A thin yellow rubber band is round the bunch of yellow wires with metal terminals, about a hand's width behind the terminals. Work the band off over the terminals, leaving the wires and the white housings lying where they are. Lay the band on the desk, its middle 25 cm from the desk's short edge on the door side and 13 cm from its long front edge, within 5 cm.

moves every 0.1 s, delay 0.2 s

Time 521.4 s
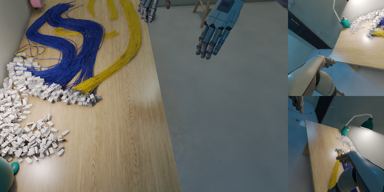C548 R513618461500600500436500423096t515488623i521606624m504606625r487607622l472604602e556557540 L550614407500600500564500577096t515512623i521394624m504394625r487393622l472396602e628592418

hold
Rm500498500
Ri498500500m500481499r500489501l500498501
Ri496500500m500456485r500458494l502476507
Ri495500500m502446462r502437467l506446496
Rm502461457r503451448l507440468
Ri498500500m502484471l505464455
Rl501490466
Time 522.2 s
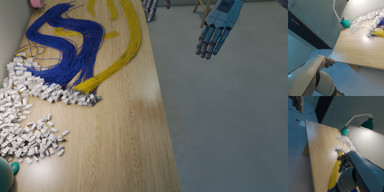C548 R513618461500600500436500423075t515488623i517605624m505552598r489548601l476560605e556557540 L550614407500600500564500577096t515512623i521394624m504394625r487393622l472396602e628592418

Rm500499494l500501485
Rm500500495r500500498
Rr500501496l500501497 Lt507496501i500497499m500499500
Rr500501496 Lt537474501i501491496m500491499r500496499
Rr500500498 Lt557443487i503475486m500478495r499487495l497496497
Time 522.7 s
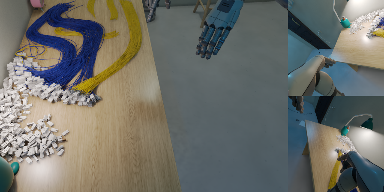C548 R513618461500600500436500423072t515488623i515606624m506544575r490539569l479539561e556557540 L550614407500600500564500577096t515512623i521394624m504394625r487393622l472396602e628592418

Rr500500499 Lt548419466i505470479m500462483r497472485l494491493
Lt508414454i504473478m500466480r496470480l490484486
Lt485441465i503485485m500479484r496480485l491484485
Lm500492492r498491491l494490489
Lt488492497r499496495
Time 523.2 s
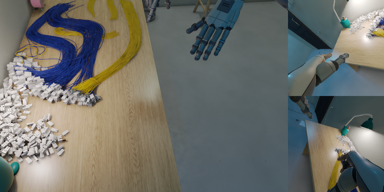C548 R513618461500600500436500423072t515488623i515606624m506544574r490540566l478539559e556557540 L550614407500600500564500577042t575414584i526362604m504352607r484362604l464385594e628592418

Rt500501500i500499500 Lt493496498l499497496
R496500498t500512502i500489502 L498501503500502501500t495497499l499497497
R489499495t500514501i500487501 L496502507500506501500
R480499491t500513499i500485496 L492504512499510502500t499499499l499498497
R473499488500499500500t500510493i500488490 L488505517499513504500
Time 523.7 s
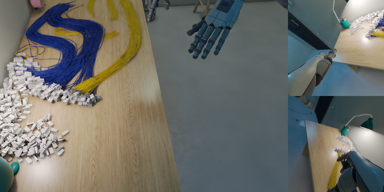C548 R512618460500600500437500423061t515495624i515598625m506544574r490540566l478539559e555557540 L550614408499600500565501576028t556397575i527360601m504347602r482355597l460378587e628592418

R469498486t500512485i500488483 L486505520499516504500l500500499
R467498485500499500500t501510484i501490487 L486505520499517505500
R467498485t501511489i501490493 L486505520499516505500
R467498485500499500500t501512496i501490499 L486506521499517505500
R467498485t501511499i501490500 L486506520499517504500
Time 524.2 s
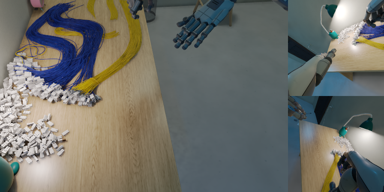C548 R496617453500600500438500422030t516515609i516576608m506544574r490540566l478539559e540559535 L543617418492600499583507556027t555396574i527360601m504347602r482355597l460377585e629592416

R468498485t501509499i501495500 L486506520499516504500
R467497485t500499500i500499500 L486505520499516505500
R467497486500499501500t499497499i500497499m500500499r500500498l501500499 L486505520499517505500
R468498486t500499500i500498500m500500501r500501500l501500500 L486506520500517505500
R467498485t500503500m500500501 L486506520500516505500e491497488
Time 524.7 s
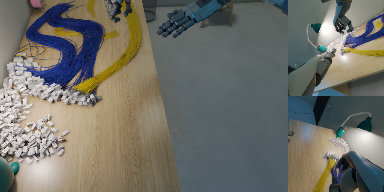C548 R478615445500600500438501421014t517526607i517566608m506544574r490540566l478539559e524558525 L535620429484599500595515527027t555396574i527360601m504347602r482355597l460377585e628592413

R467498485499499500500t501504500r500500501l500500501 L486506520499516505500
R467498485t500501499i500498499m500500499 L486506520499517504500
R467497485t501503499i501496498m500500497r500500498l500500498 L486505520499517504500
R467497485500499501500t500501500i500499500m500501500r500500499l500500499 L486505520499517505500
R472498487t500503499i500498499m500500499r500500499l500500499 L487506520499516505500
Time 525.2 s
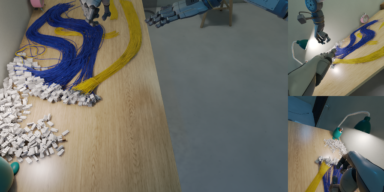C548 R460614437501600500440500420011t517528606i518564607m506543574r490540566l479539560e515560512 L527623440477597504597523496027t555396574i527360601m504347602r482355597l460377585e622590408

R478498489t500500501i500502501m500500502r500500501l500500501 L486506521500517504500
R487499494i500502501 L488505518500514504500
R494499498 L491504513500511503500
L495502508500507502500
hold
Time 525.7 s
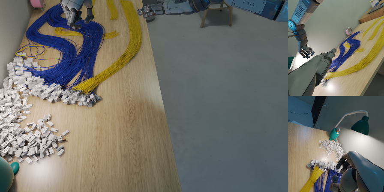C548 R449614432500600500441500419009t518530606i518564608m506543574r490540566l479539559e510562499 L520626450472595510590530469027t556396574i527360601m504347602r482355597l460377585e613586404

hold
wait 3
Re499502501 Le499502498
Re499504501 L500499500e498505497
Re498506502 L500499500e499507498
Re498506502 Le499509498
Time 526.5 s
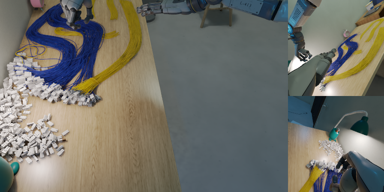C548 R449613432500600500441500419009t518530607i518565608m506543574r490540566l479539559e510563499 L519627451471595512589531465027t556396574i527360601m504347602r482355597l460377585e611585402

R500499500e498507502 Le498510497
Re498508502 Le498511497
Re497509502 Le497512497
Re497510502 Le497513497
Re497511502 Le496514497
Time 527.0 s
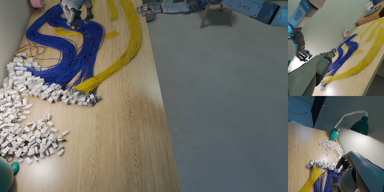C548 R449613432500600500441500419009t518530607i518565608m506543574r490540566l479539559e509566500 L519626451471595512589531465027t556396574i527360601m504347602r482355597l460377585e610590401

Re496512501 Le496516496
Re496513501 Le495516496
Re496513501 L500499500e494516497
Re496513500 Le494516497
Re496514499 L501500500e494516497
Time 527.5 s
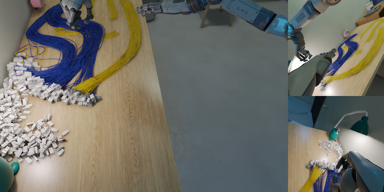C548 R449613432500600500441500420009t518530607i518565608m506543574r490540566l479539559e507573501 L519626451471595511588531465027t556396574i527360601m504347602r482355597l460377585e608598399

Re496513499 Le493516497
Re496513499 Le492516498
Re496514498 Le492516498
Re496514497 Le492515498
R499500500e496514497 Le491515498
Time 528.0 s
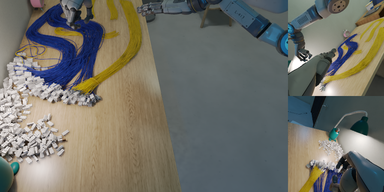C548 R449613432500600500441500419009t518530607i518565608m506543574r490540566l479539559e505580501 L519626451471595512588531465027t556396574i527360601m504347602r482355597l460377585e605607398

Re496514497 Le491515499
Re496513497 L500500500e491514499
Re496514496 Le491513499
Re496514495 Le491513499
Re496513495 Le491513499
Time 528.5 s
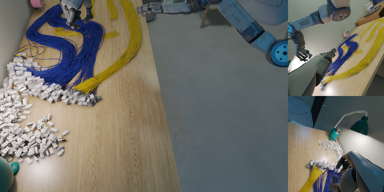C548 R449613432500600500441500419009t518530607i518565608m506543574r490540566l479539559e503587500 L519626451471595512588531465027t556396574i527360601m504347602r482355597l460377585e600615397

Re496513495 L501501500e490513499
Re496514494 Le489513500
R500501500e496514494 Le489512500
Re497511494 Le491510501
Re497509495 Le493508501
